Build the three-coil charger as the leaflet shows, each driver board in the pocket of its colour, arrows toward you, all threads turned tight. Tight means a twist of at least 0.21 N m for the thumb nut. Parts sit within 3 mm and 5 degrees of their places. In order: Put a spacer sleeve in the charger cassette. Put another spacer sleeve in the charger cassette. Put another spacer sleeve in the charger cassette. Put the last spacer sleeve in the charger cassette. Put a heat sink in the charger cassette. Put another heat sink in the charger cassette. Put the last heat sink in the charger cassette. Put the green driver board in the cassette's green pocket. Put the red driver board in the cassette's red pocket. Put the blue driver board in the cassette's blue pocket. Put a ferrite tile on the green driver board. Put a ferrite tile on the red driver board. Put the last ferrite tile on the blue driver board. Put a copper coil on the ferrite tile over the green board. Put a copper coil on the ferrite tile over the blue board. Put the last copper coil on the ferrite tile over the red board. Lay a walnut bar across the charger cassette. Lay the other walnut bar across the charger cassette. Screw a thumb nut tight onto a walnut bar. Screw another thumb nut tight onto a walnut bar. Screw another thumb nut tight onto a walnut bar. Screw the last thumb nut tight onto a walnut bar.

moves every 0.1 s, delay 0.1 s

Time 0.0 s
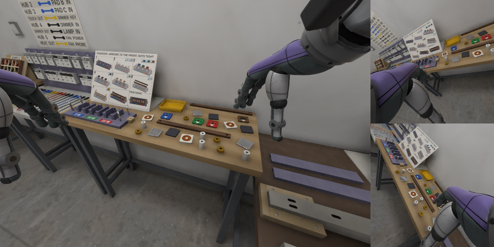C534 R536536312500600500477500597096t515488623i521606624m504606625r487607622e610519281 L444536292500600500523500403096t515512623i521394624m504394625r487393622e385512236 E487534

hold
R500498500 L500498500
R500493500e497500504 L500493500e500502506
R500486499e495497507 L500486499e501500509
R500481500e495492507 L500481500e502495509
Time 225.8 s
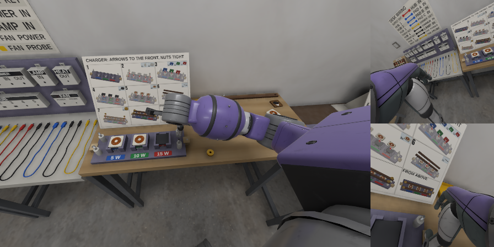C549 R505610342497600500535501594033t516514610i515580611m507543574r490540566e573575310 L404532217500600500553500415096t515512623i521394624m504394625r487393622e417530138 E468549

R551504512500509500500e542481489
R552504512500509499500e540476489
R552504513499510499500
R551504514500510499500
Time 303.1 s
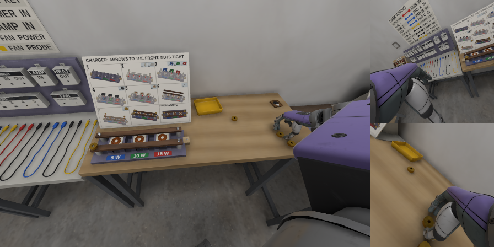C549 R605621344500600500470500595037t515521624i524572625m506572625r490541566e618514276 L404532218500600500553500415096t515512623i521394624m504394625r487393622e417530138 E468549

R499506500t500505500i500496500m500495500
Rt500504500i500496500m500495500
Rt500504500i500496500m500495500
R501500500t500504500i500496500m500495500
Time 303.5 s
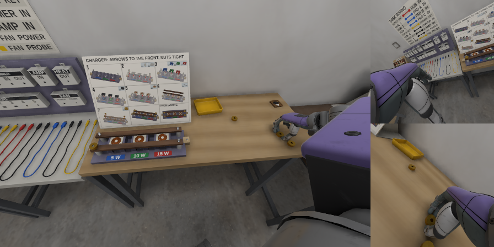C549 R605622344500600500470500595025t516526624i524567625m506566626r490541566e618516276 L404532218500600500553500415096t515512623i521394624m504394625r487393622e417530138 E468549

Rt499499500i500496500m500494500
Ri500496500m500500499
Ri500495500
Ri500495500
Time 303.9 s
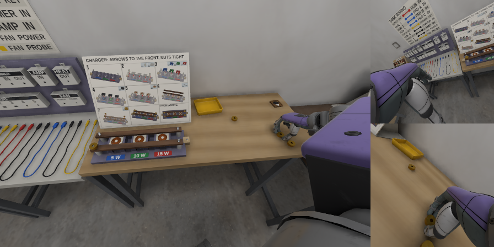C549 R605622344500600500470500595024t515525625i524563625m507564625r490541566e618516276 L404532218500600500553500415096t515512623i521394624m504394625r487393622e417530138 E468549

Rt501505499i500499499m500497499
R499499500t502512498i499498499m500494499r500500498
R494491500500499500500t502518496i499495498m499492498r500500497
R486483500500497500500t501513497m499494498
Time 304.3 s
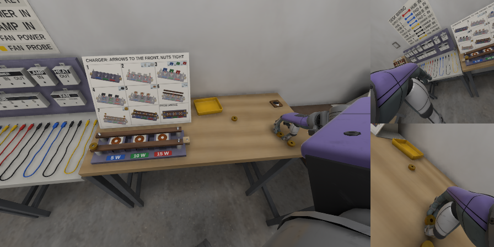C549 R604621344500600500470500595021t515528624i524563625m506563625r490541564e618515276 L404532217500600500553500415096t515512623i521394624m504394625r487393622e417530138 E468549

R471483499499494500500i499493498m500493498r500500497
R456486499499491500500t501512497i498492498r500500497
R449489499500489500500t501514496m500492497
R448491499500489500500t501516495i498491497r500501497
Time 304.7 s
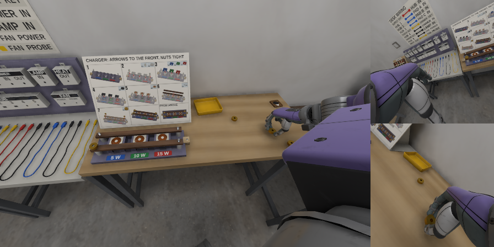C549 R587614344501600500458501591020t515527624i523562626m507562625r490541560e616509279 L404532218500600500553500415096t515512623i521394624m504394625r487393622e417530138 E468549

R450493499500490500500t501517495m499491496
R448494499500489501500t501514496i499492497m500493497r500501497
R448494499500489501500t501512497i499494498m500494498
R449493499500489500500r500501498
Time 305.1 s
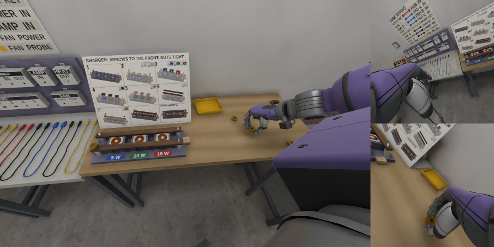C549 R564611343501600500444501583020t515527624i523562625m506562625r490542557e613509286 L404532218500600500553500415096t515512623i521394624m504394625r487393622e417530138 E468549

R449493499500489501500
R449493500500490501500r500501499
R449493500500490500500
R447493500500489500500
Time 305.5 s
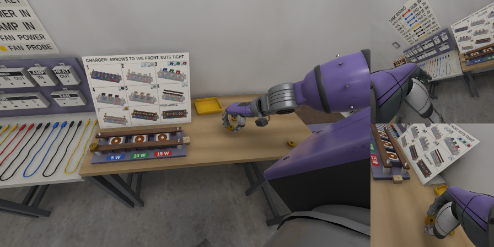C549 R541608343501600499431501573020t515527624i523562625m506562625r490543556e609514296 L404532218500600500553500415096t515512623i521394624m504394625r487393622e417530138 E468549

R447492500501489501500
R448492500501489501500
R448492500501489501500e488575510
R450492500500490501500
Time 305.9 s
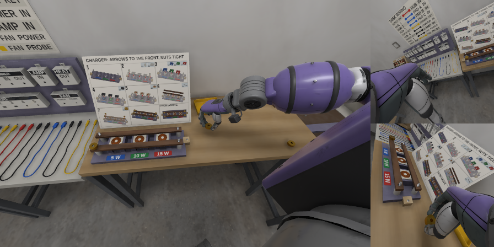C549 R519605342500600500420500560020t515527624i523562625m506562625r490543556e606540301 L404532217500600500553500415096t515512623i521394624m504394625r487393622e417530138 E468549

R447492500500489501500t500513497i499493498m500493497
R450494499501490500500t500512497i499494498
R459498499501492500500
R470502499500495500500
